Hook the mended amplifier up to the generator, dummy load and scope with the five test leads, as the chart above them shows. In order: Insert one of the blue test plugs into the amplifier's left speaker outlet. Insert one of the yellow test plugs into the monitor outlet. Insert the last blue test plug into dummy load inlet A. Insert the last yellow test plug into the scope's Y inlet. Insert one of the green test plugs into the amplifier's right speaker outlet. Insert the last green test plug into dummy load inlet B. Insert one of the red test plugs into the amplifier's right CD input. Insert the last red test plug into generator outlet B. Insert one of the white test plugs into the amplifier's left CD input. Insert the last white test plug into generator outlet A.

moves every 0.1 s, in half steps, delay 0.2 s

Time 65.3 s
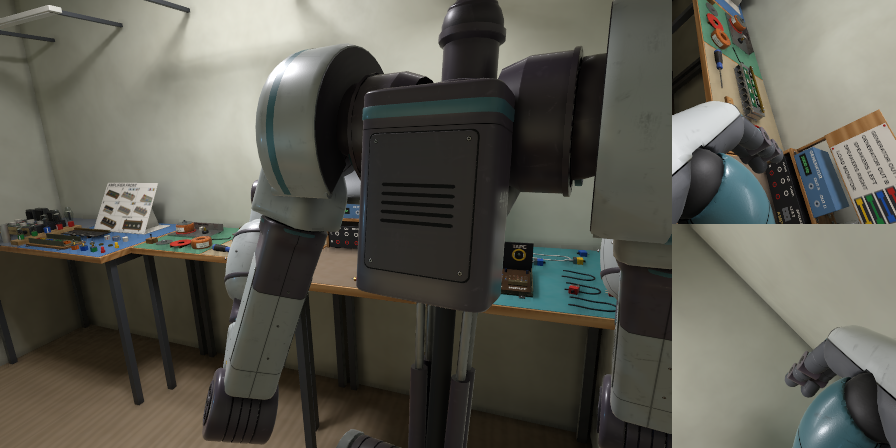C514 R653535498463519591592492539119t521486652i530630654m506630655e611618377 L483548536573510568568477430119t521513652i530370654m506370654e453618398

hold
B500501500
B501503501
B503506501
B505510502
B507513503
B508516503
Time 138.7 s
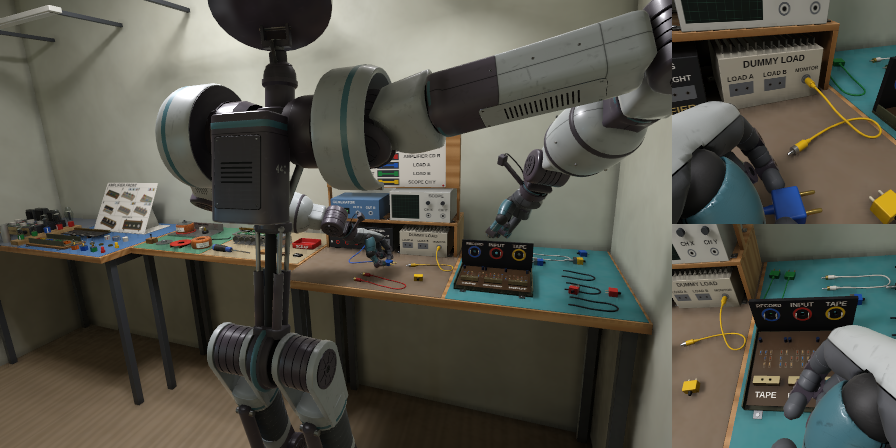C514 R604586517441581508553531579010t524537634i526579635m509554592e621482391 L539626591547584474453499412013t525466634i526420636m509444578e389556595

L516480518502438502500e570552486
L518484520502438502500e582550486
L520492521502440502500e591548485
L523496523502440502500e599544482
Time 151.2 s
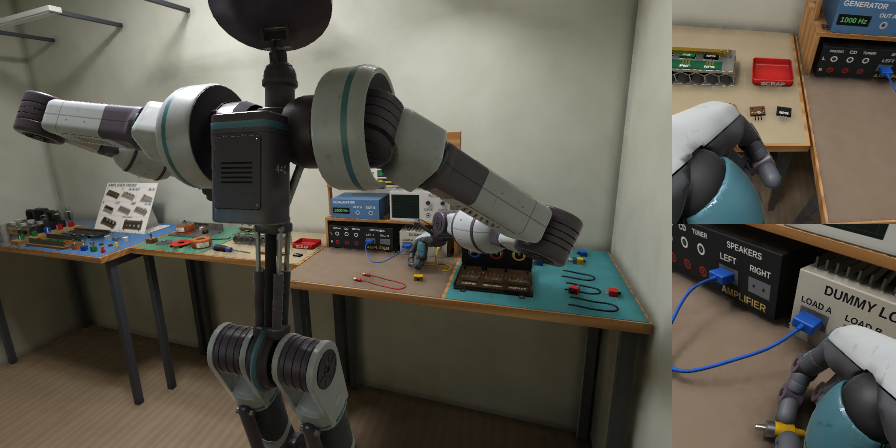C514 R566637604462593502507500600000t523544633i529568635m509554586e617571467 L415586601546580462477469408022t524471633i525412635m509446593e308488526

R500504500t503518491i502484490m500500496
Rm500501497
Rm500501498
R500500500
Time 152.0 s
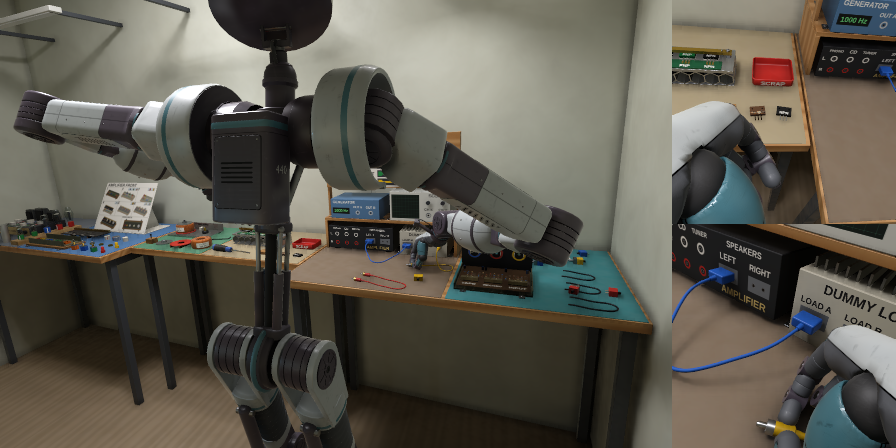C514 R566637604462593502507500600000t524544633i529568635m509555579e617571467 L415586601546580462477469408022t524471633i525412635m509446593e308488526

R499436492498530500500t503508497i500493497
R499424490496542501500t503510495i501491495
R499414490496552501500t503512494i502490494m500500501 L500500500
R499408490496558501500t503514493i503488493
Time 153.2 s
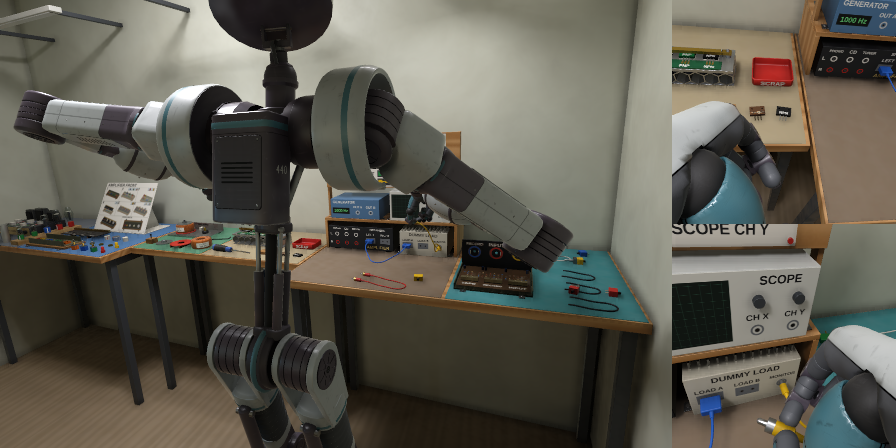C514 R569592599476592532588508546000t525544633i528569635m509556578e613575473 L415586601546580462477469408022t524471633i525412635m509446593e308488526

R558504501496562503500e470516545
R557528513498562504500e473510543
R549550528498556504500e490488547
R543548542498548502500e506464551
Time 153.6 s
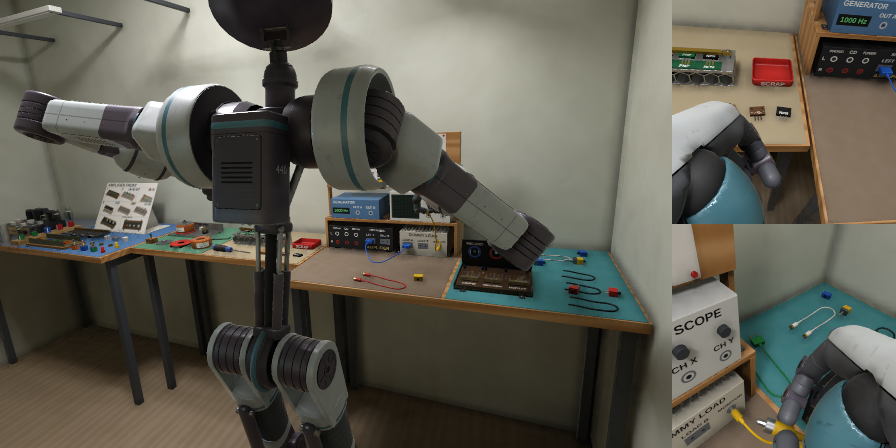C514 R580586598489591539599512502000t525544633i530569635m509557578e608578483 L415586601546580462477469408022t524471633i525412635m509446593e308488526

R537540547498534500500e498472548
R527530544500522500500e485492540
R518520532500512500500
R509510521
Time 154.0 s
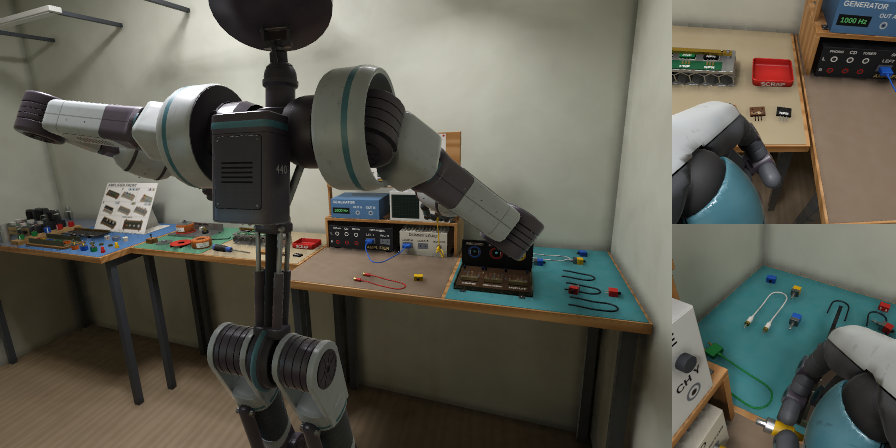C514 R590596606500591540594514468000t525544633i530569635m509557578e606574492 L415586601545580462477469408022t524471633i525412635m509446593e308488526

R505502509t504516492i501485491
R502502502t503512494i500488493m500500499
Rt503508497i500492496
Ri501493496
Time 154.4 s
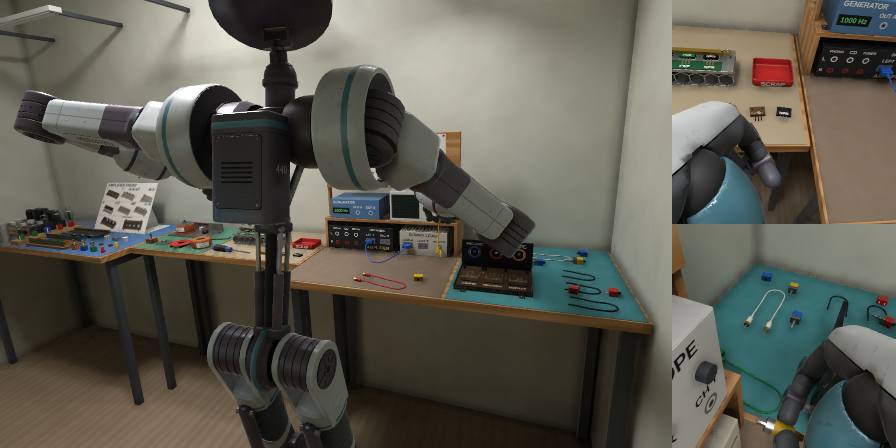C514 R593598611502592540592514463000t525544633i529569635m509557578e604574497 L415586601546580462477469408022t524471633i525412635m509446593e308488526

hold
Rt501508496m500500501
hold
hold
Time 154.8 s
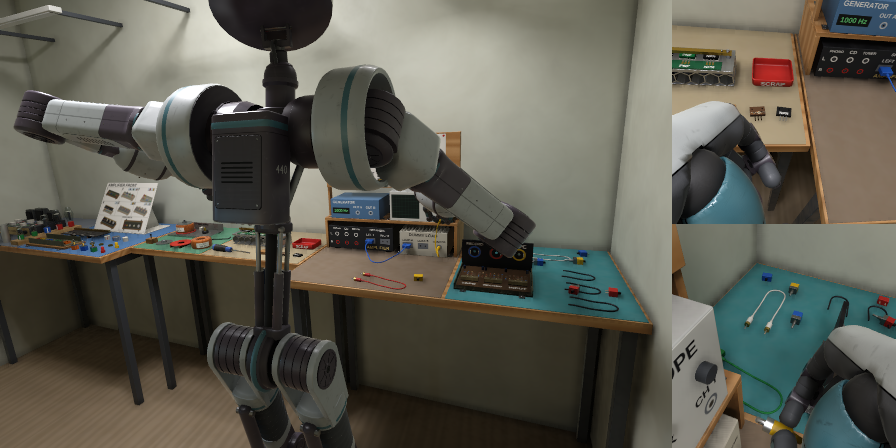C514 R593599611503591540592514463000t527543634i527569636m509556577e604574496 L415586601546580462477469408022t524471633i525412635m509446593e308488526

hold
hold
R503498508496500501500
R508494517489498505500
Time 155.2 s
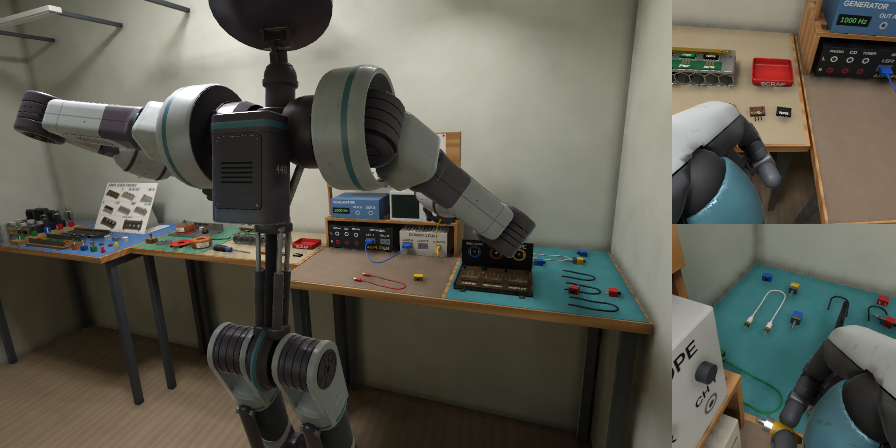C514 R593599611503591540592514463000t527543633i527569636m509557578e604574496 L415586601546580462477469408022t524471633i525412635m509446593e308488526

R512492530485496506500
R516494536481494508500e496466546
R514494534485496506500e497466542
R513492528492498503500t500510495i502491494m500499500
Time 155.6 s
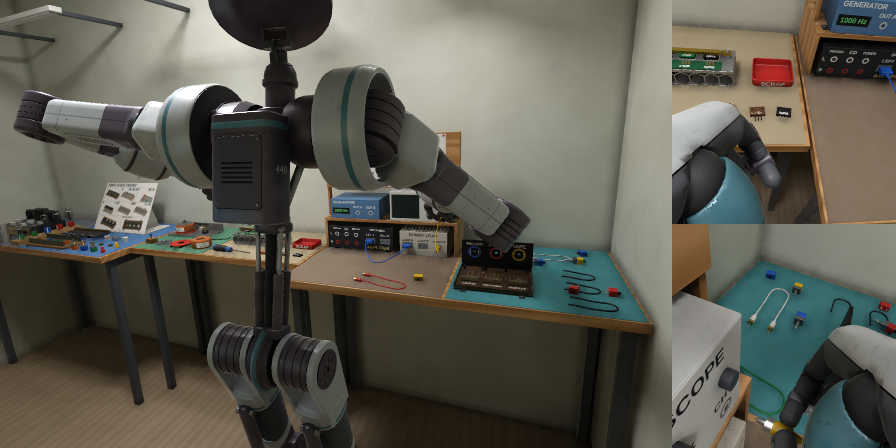C514 R595598615499594533592514464000t527543633i527569636m509557578e603572501 L415586601545580462477469408022t524471633i525412635m509446593e308488526

R508498517496498501500t500512494i502489493
R507498511t500508496i502492495
R503500506
R501500504
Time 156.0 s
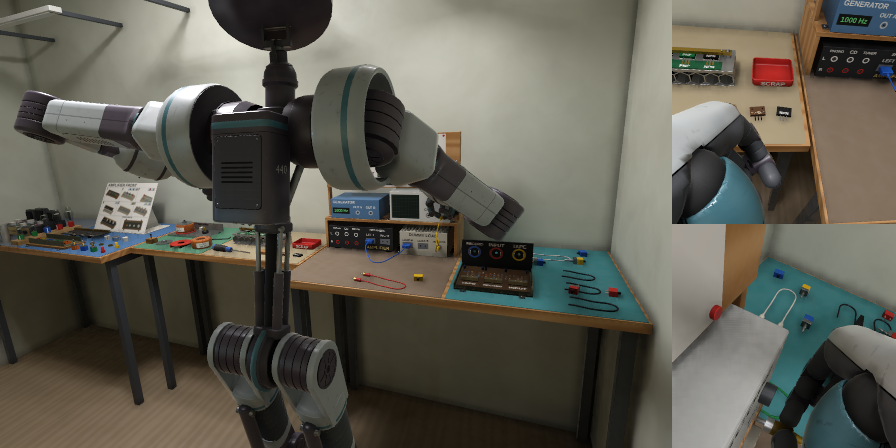C514 R597597620495596526592514464000t527543633i527569636m509556578e602566508 L415586601546580462477469408022t524471633i525412635m509446593e308488526

hold
hold
Rt500510495i501490494m500500501
R501500504t501516491i503484490
R503500508t502518490i504482489
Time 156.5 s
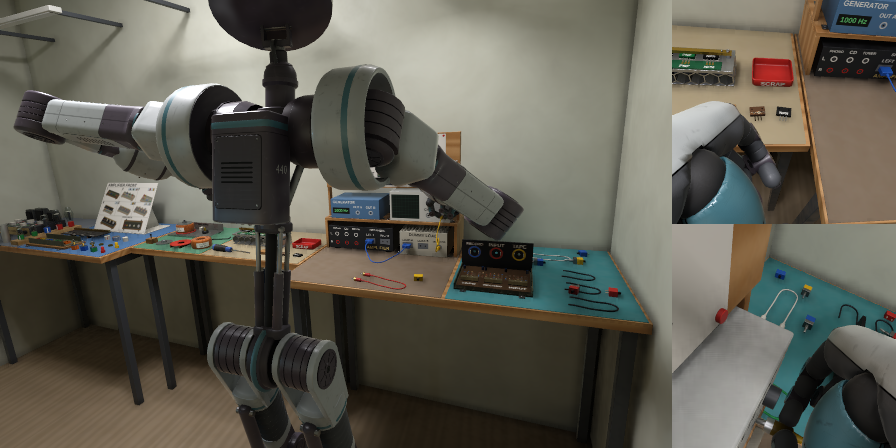C514 R597597621495596527592514464000t526543633i528569636m509556578e602566509 L415586601546580462477469408022t524471633i525412635m509446593e308488526

R505500511t501515492i503486491m500500499
R505500511t502517491i504483489
R506500513t503520489i505480487
R506502515t504523487i505478484
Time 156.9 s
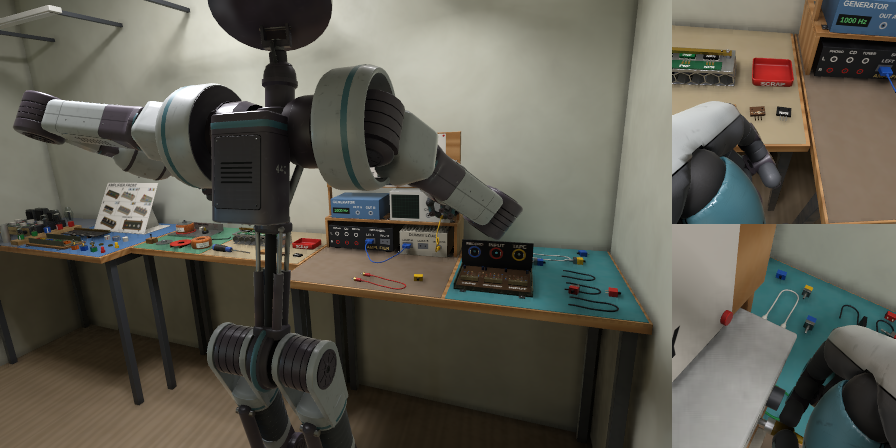C514 R597597622495596526592514464000t525544633i527569636m509556579e601566509 L415586601546580462477469408022t524471633i525412635m509446593e308488526

R508502517t505525485i506476482
R508502517t506527483i507473480
Rt505527483
hold
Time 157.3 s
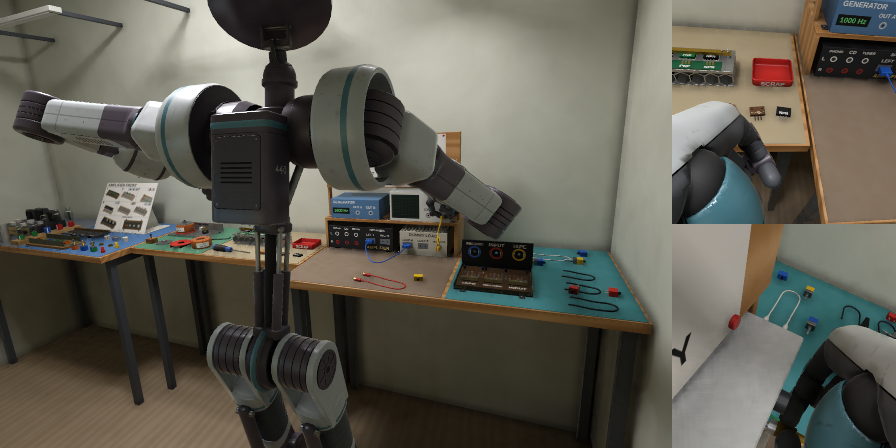C514 R598597623495596527592514465000t523544633i527569636m509556578e601566510 L415586601546580462477469408022t524471633i525412635m509446593e308488526

hold
hold
R501500504t504521488i505478485
R500502500t501507497i501492496
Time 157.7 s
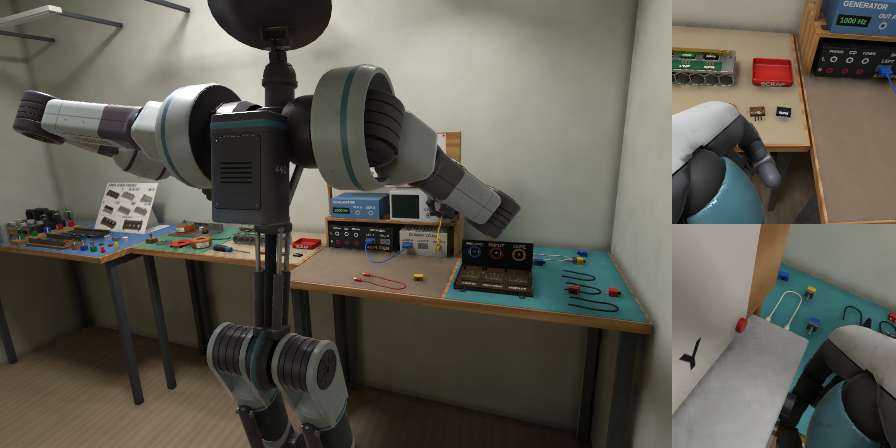C514 R598597624496596527592514465000t523545633i527570636m509556578e601565511 L415586601546580462477469408022t524471633i525412635m509446593e308488526

R500502500t500499500i500500499
Ri500501500
Rt500499500i500501500
R500500500500500500500t500499500i500501500
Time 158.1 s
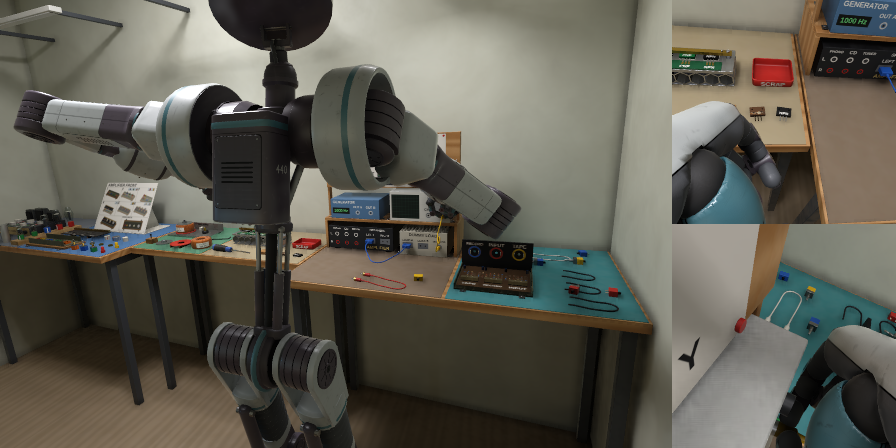C514 R598597623496596527592514464000t523544633i527570636m509556578e601566511 L415586601546580462477469408022t524471633i525412635m509446593e308488526

R499496494504500499500t500496500i500503500
R497490488508502497500t501493500i499509499m500499504
R491476473515498496500t501493500i499509499m500499507
R485462458519492494500t501497500i499505499m500500507e533506446
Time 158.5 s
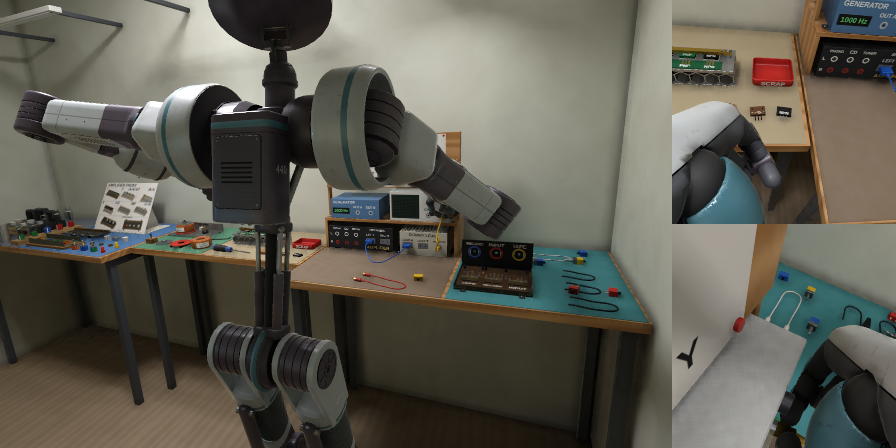C514 R598597623496596528592514465001t523542633i527572636m509556578e601566510 L415586601546580462477469408022t524471633i525412635m509446593e308488526

R480452435519484496500m500500508e545500425
R478444419514474500500m500500507e553496410
R484450403509464505500m500500506e560488386
R491462392505456509500m500500504e565480367
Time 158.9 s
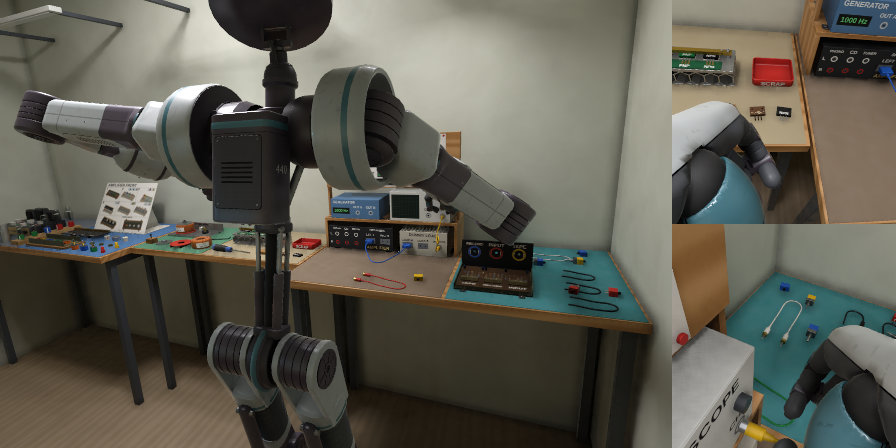C514 R595589615498592539595515472010t524537633i526580635m509555586e608567499 L415586601546580462477469408022t524471633i525412635m509446593e308488526

R504474386505452509500e566468343
R513492381503454508500e562454326
R520502384503458510500e552438325
R521506392501460510500e543422330
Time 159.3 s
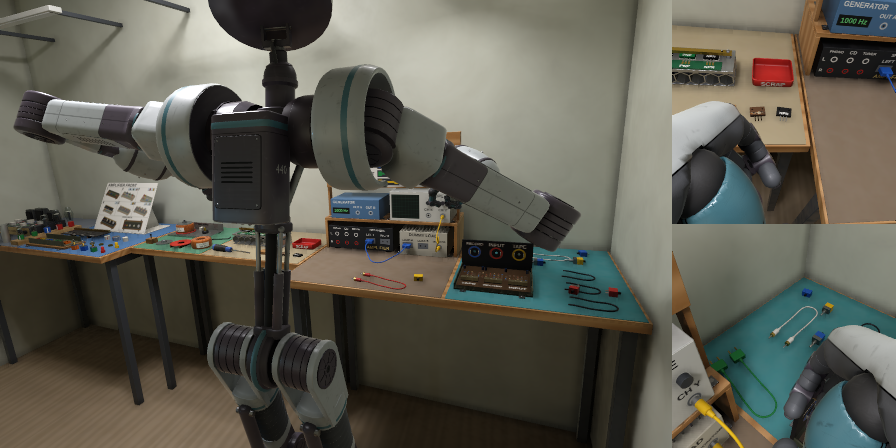C514 R592581593482589542598519501010t524537633i526580635m509554592e621563471 L415586601546580462477469408022t524471633i525412635m509446593e308488526

R520510400501462508500
R519506408503466508500
R519506412501468508500
R518506416501470506500
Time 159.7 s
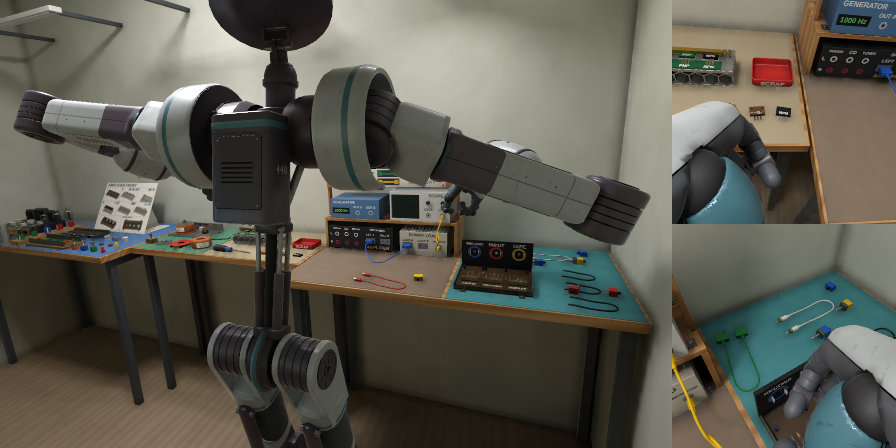C514 R595582569466587535592523530010t524537633i526580635m509554593e630548436 L415586601546580462477469408022t524471633i525412635m509446593e308488526

R518506418503470506500
R518508418503470508500
R519508414501468508500e478332431 Le500502500
R522508406501466508500e469352440
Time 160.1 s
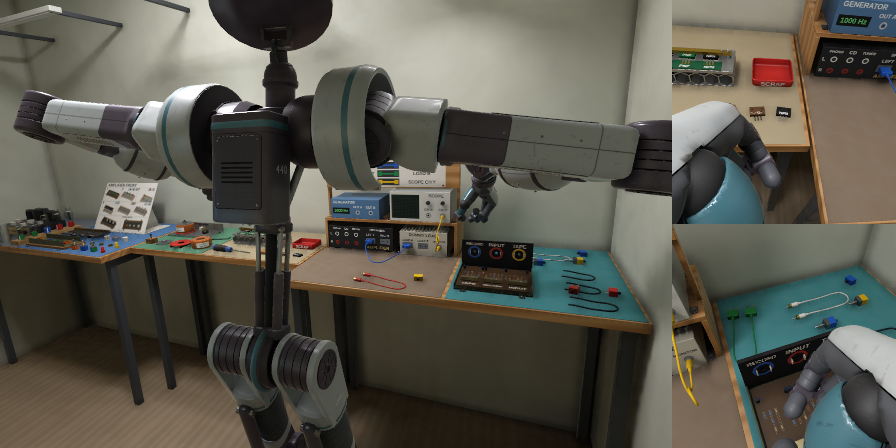C514 R598583551456585527582526550010t524537633i526580635m509554593e632519411 L415586601546580462477469408022t524471633i525412635m509446593e308488526

R524506404503466506500e462372445
R523506408503470506500e463396459
R520510422501474506500
R519502446501480504500
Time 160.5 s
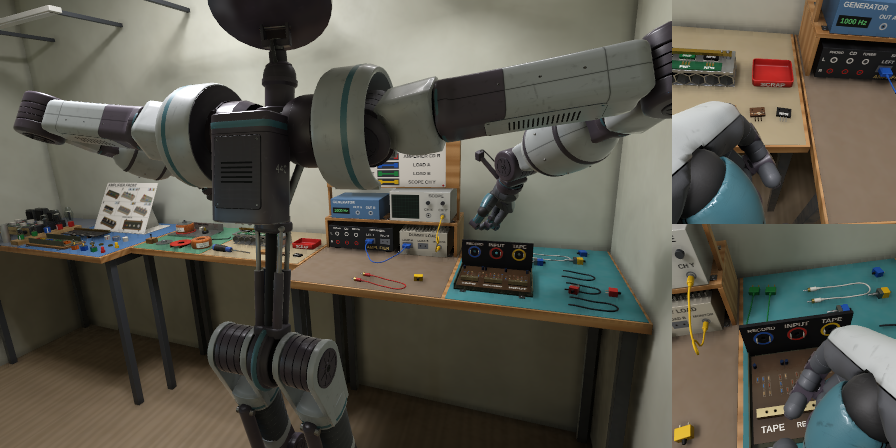C514 R601585531446583516566529569010t524537633i526580635m509554593e626488398 L415586601546580462477469408022t524471633i525412635m509446593e308488526

R512502465502488502500
R508502485500494502500
R502500496
hold
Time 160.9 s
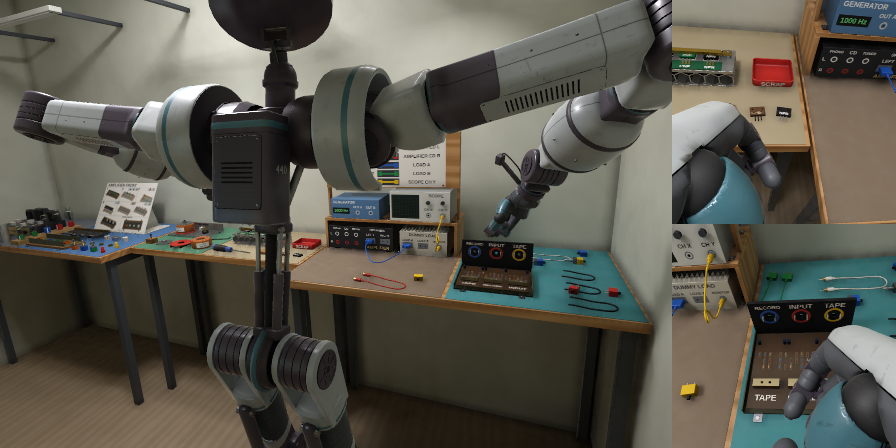C514 R603586518442581509554530578010t524537633i526580635m509554593e621476393 L415586601546580462477469408022t524471633i525412635m509446593e308488526

hold
B500500498
B502499491
B506498479
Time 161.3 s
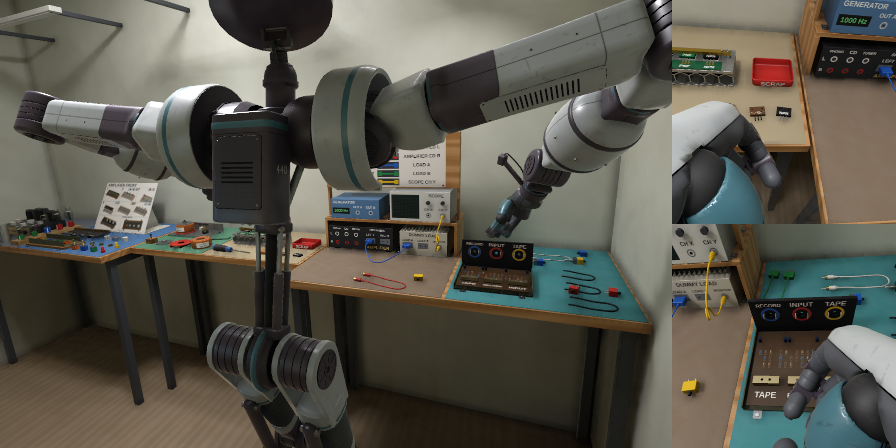C514 R604586517441581508553531579010t524537633i526580635m509554593e621477393 L415586601546580462477469408022t524471633i525412635m509446593e308488526

B509496465
B512495453
B514494442
B517493434
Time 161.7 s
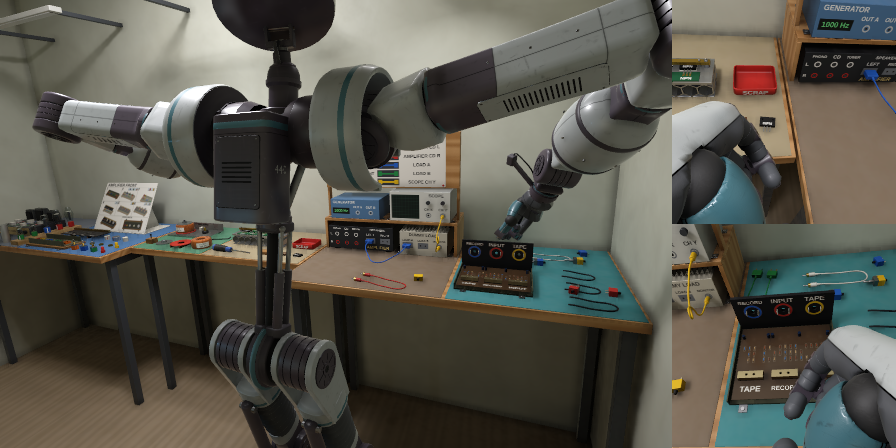C514 R609586509442581512559531575010t524537633i526580635m509554593e618477386 L427586606543580458470469410022t524471633i525412635m509446593e314488536

B518492428
B519492425
B518492424
B518492426
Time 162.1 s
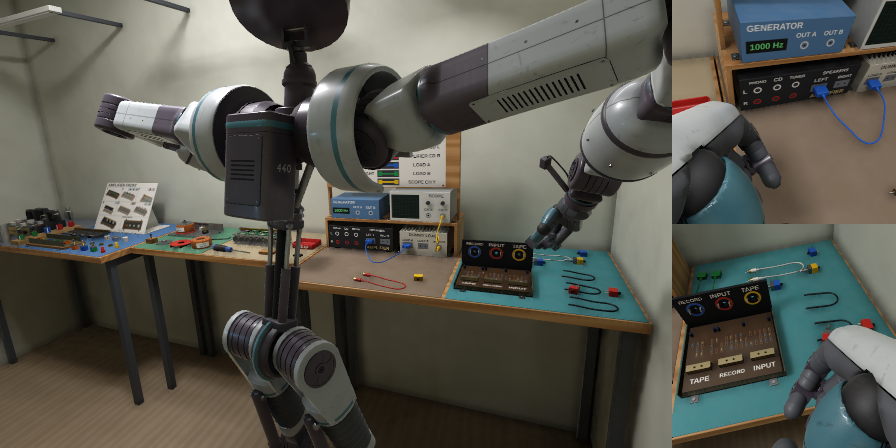C514 R621586485446581524573531561010t524537633i526580635m509554593e606477364 L463586617533580451453469417022t524471633i525412635m509446593e336488569

B517492430
B516493437
B513494446
B511495457
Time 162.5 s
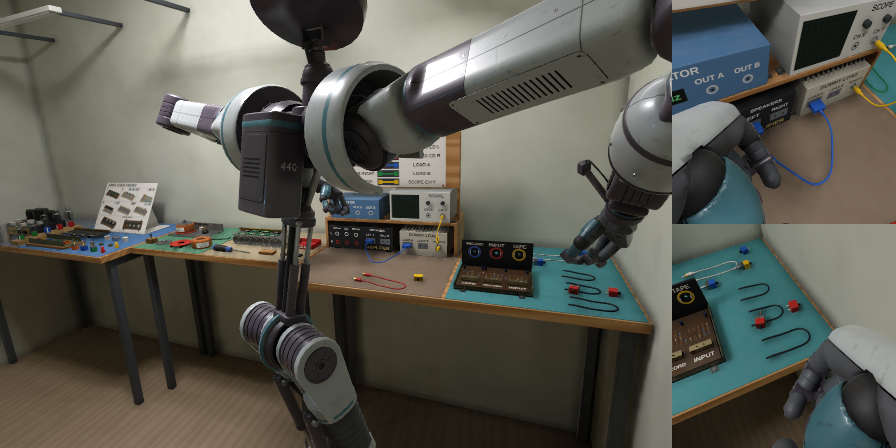C514 R628586457452581535584531544010t524537633i526580635m509554593e587477342 L502586620522580444436469430022t524471633i525412635m509446593e368488601

B508497470
B504499483
hold
hold
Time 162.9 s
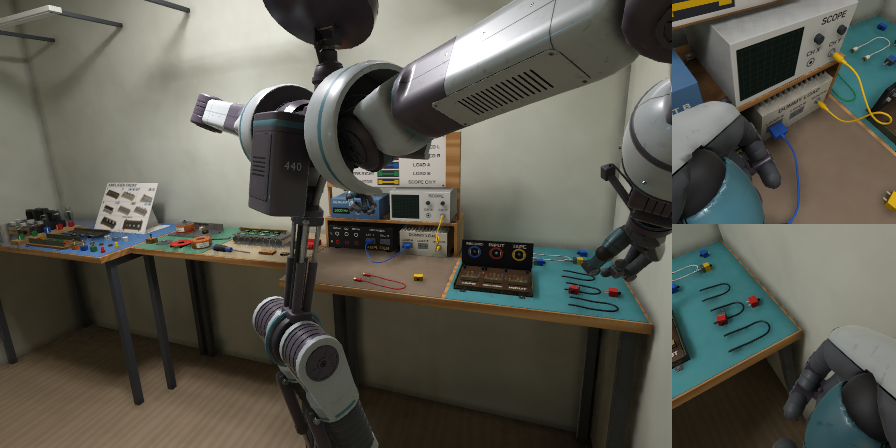C514 R630586441456581540589531534010t524537633i526580635m509554593e573477330 L524586618515580442429468438022t524471633i525412635m509446593e391488617

hold
hold
hold
L514500498502496500500t500502500i500498500
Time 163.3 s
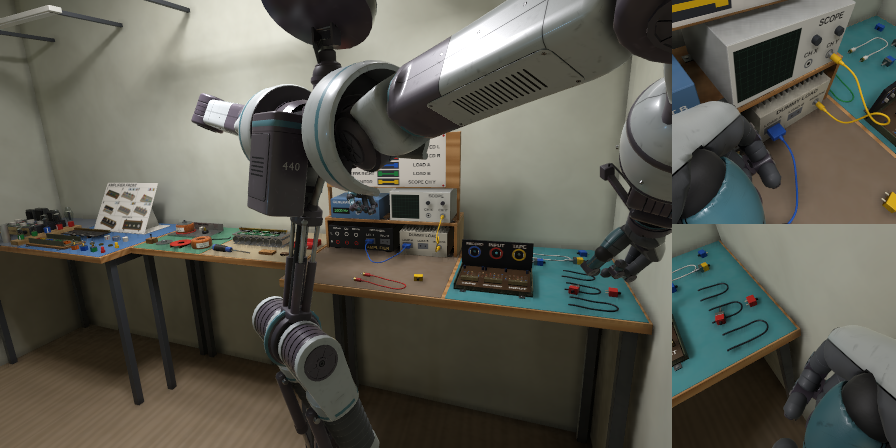C514 R629586441457581540589531534010t524537633i526580635m509554593e572477329 L523586618515580442428469438022t524471633i525412635m509446593e393488618

L529500493502490500500
L550502486504482502500
L571504482506476503500
L591504477508470503500
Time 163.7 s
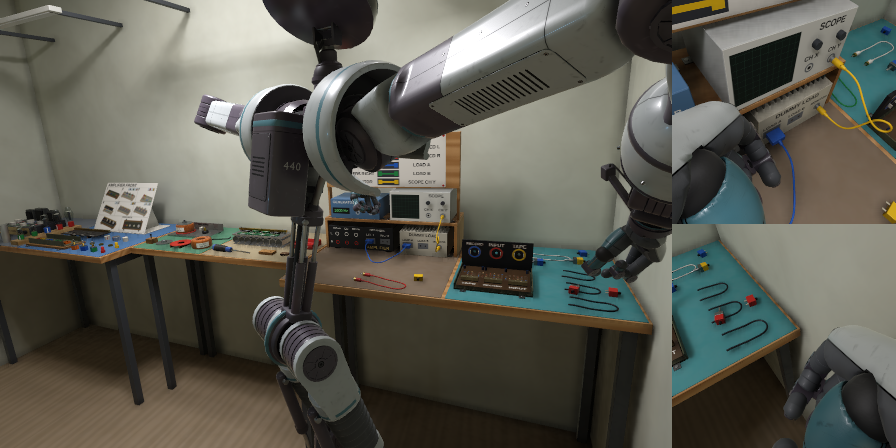C514 R629586441457581540589531534010t524537633i526580635m509554593e572477329 L528586617518581444432469434024t524473633i525411635m509446593e394489619

L604504474510464503500
L612502473512462503500
L614502474512462503500
L612502473512462503500
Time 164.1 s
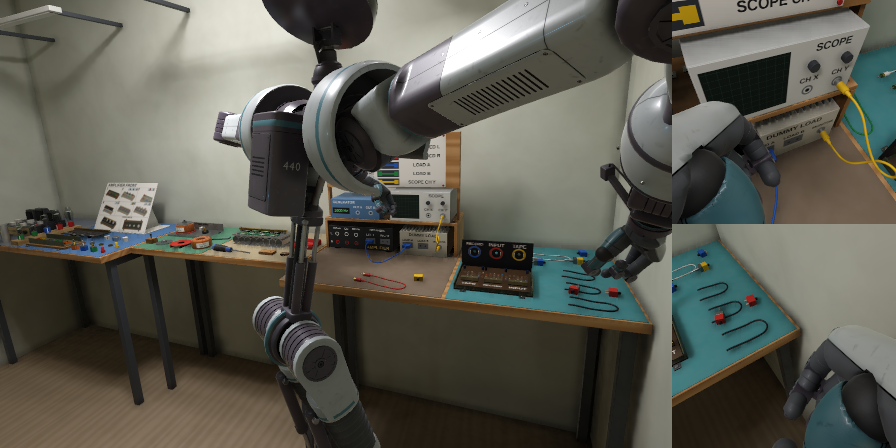C514 R629586441457581540589531534010t524537633i526580635m509554593e572477329 L548587612528584453450471418024t524473633i525410635m509446593e406503628

L610502471512462503500e649614534
L608502471510462503500e660604524
L608504471510464503500
L606508473511464505500
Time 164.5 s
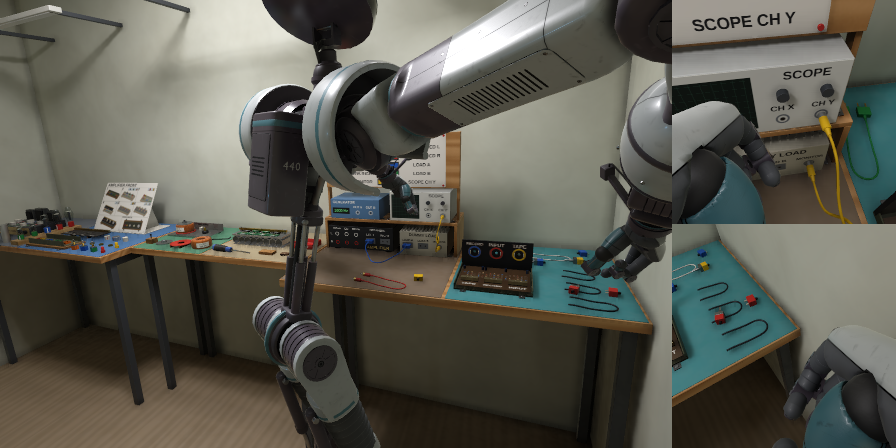C514 R629586441457581540589531534010t524537633i526580635m509554593e572477329 L572587608537587468475477406024t524473633i525410635m509446593e432527638

L608502473511462505500
L612506475511460505500e681564470
L615508480511456505500e683552456
L616508490513454506500e678540445
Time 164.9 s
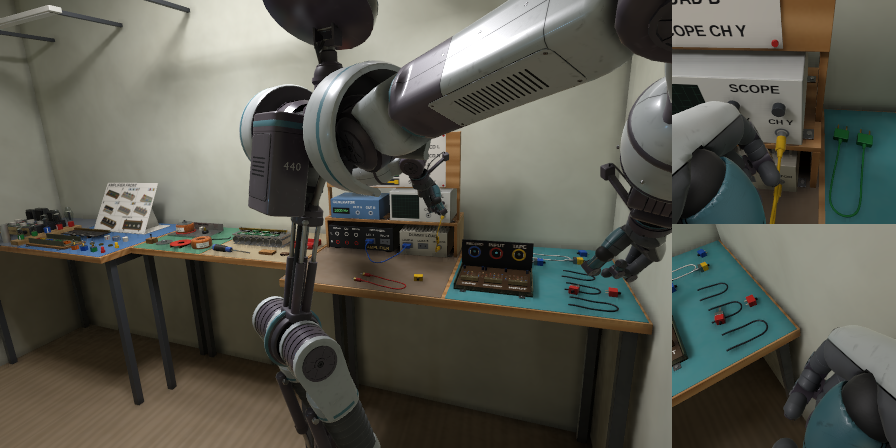C514 R630586441457581540589531534010t524537633i526580635m509554593e572476330 L595588603541590485502482402024t524473633i525410635m509446593e468546637

L615512502511454507500e665528438
L606516523511454509500e642512439
L593518546509456509500e621484452
L575526566507458509500e595468465
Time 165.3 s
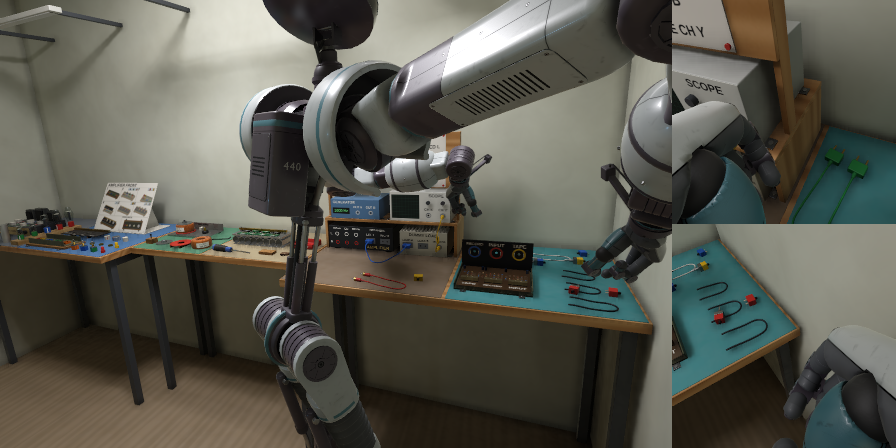C514 R630586441457581540589531534010t524537633i526580635m509554593e572477330 L619590603539592505535490407024t524473633i525410635m509446593e504555627

L559534580505462509500e574476469
L545540578505468507500e556492467
L532554566503476504500e542506469
L524560551502484502500
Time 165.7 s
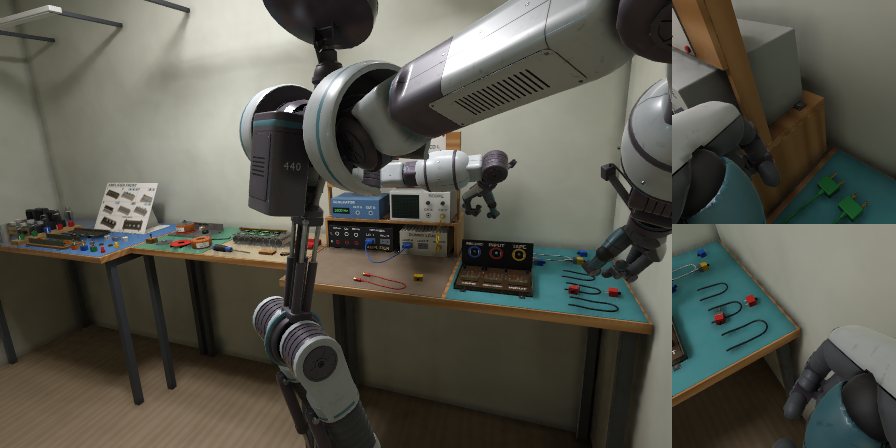C514 R630586441457581540589531534010t524537633i526580635m509554593e572477329 L634596618530594519561497421024t524473633i525410635m509446593e525551618

L518566536502490502500
L513570526
L511572522502496500500
L510568517e515518480
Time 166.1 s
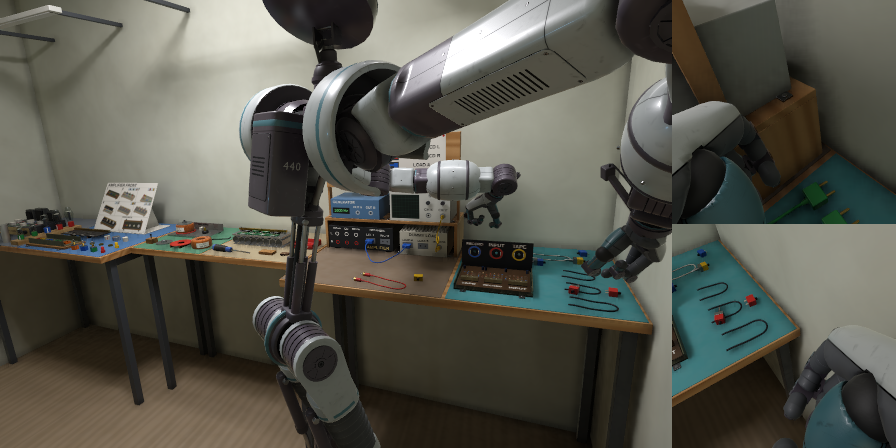C514 R630586441457581540589531534010t524537633i526580635m509554593e572477329 L639609628525594523570499429024t524473633i525410635m509446593e533553611

L508560515500498502500e514512482
L507546511e510510483
L503534506500498500500e508510487
L501518504
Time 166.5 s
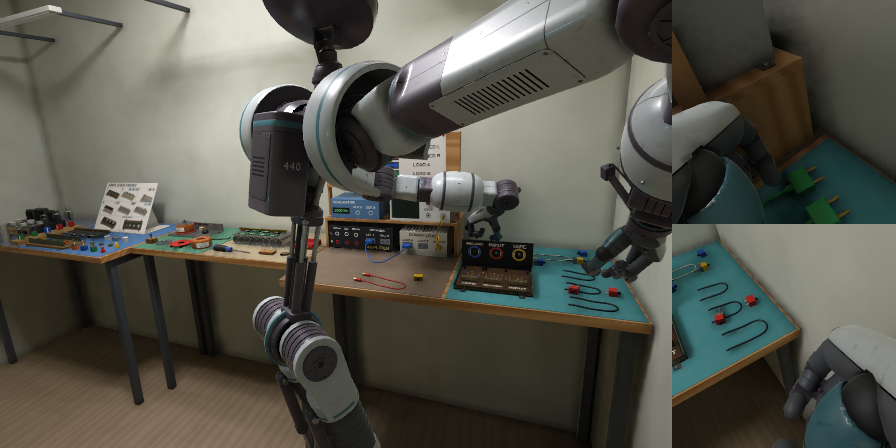C514 R630586441457581540589531534010t524537633i526580635m509554593e572477329 L641622632524594524572500430024t524473633i525410635m509446593e536557607

hold
hold
hold
L498502500
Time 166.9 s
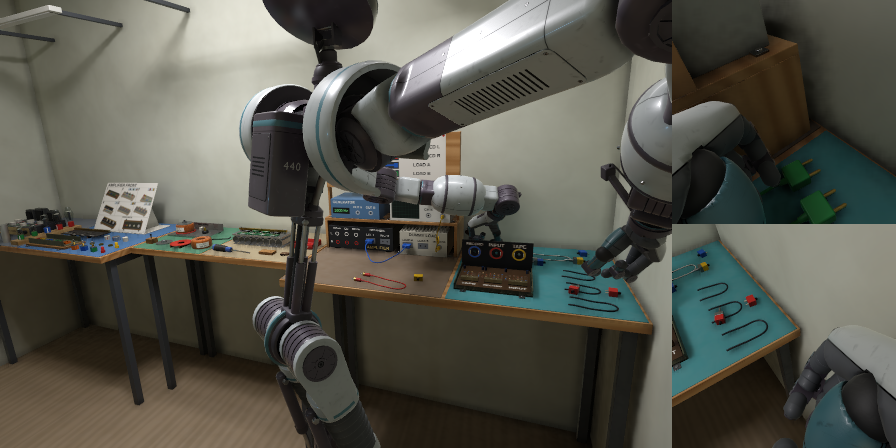C514 R630586441457581540589531534010t524537633i526580635m509554593e572477329 L642625633524594525572500431024t524473633i525410635m509446593e537558605

L502504502
L507508507502500502500
L516514514505502505500
L524524521507502507500
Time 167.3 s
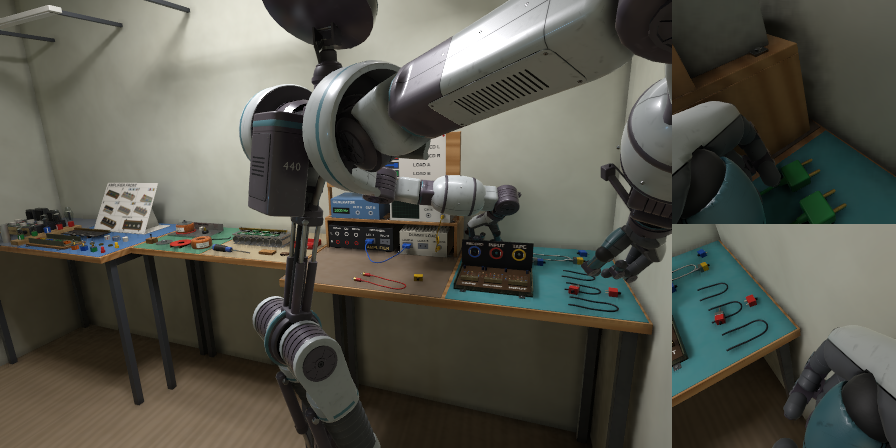C514 R629586441457581540589531534010t524537633i526580635m509554593e572477329 L642626633524594525572500431024t524473633i525410635m509446593e537559605

L526528521507502507500
L522528515507502505500
L518524504506500503500
L517516492
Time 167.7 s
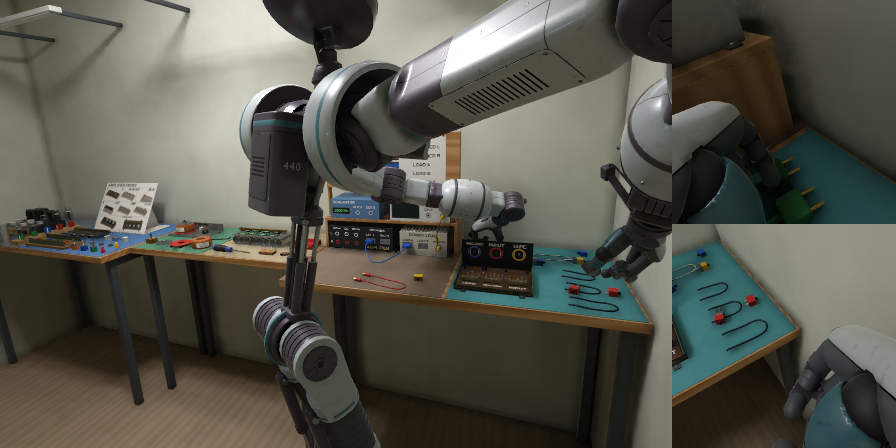C514 R630586441457581540589531534010t524537633i526580635m509554593e572477329 L647631637519594528571507430024t524473633i525410635m509446593e544558598

L520508484
L523504479
L519504480
L514504486
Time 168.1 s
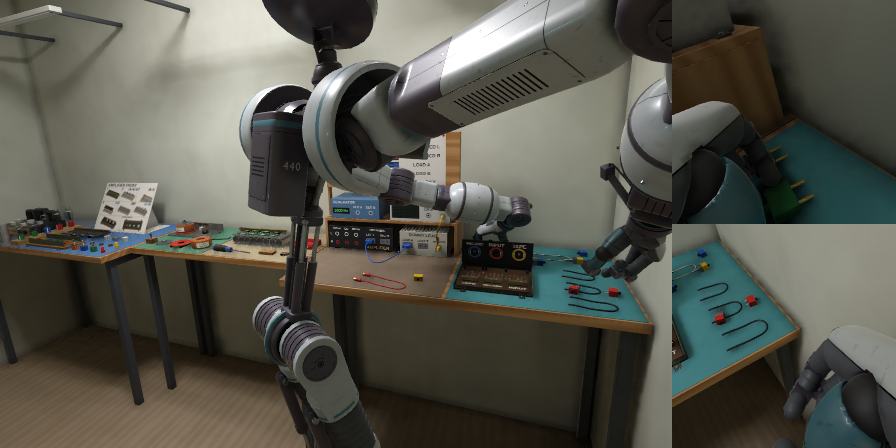C514 R629586441457581540589531534010t524537633i526580635m509554593e572477329 L650634636518594530571509430025t524473633i525410635m509446593e550559591

L507504495497500496500
L500502500489500491500
L494502503489500489500
L490504499
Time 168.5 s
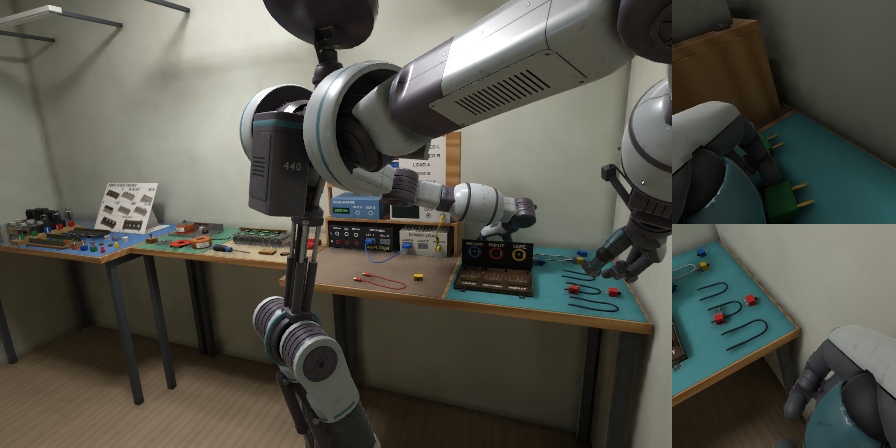C514 R630586441457581540589531534010t524537633i526580635m509554593e572477329 L653635633520594528571506430024t524473633i525410635m509446593e552559588

L493504495498502498500
hold
L500502500
hold
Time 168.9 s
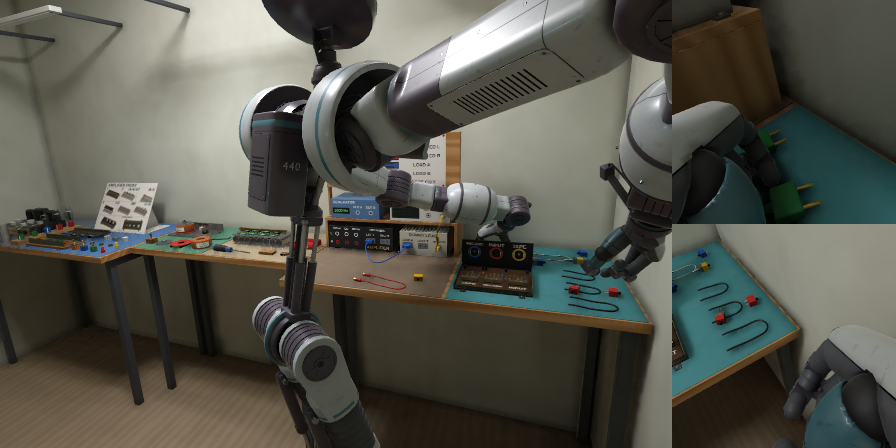C514 R629586441457581540589531534010t524537633i526580635m509554593e572477329 L652635633524594524571500429024t524473633i525410635m509446593e548560593

hold
hold
hold
hold
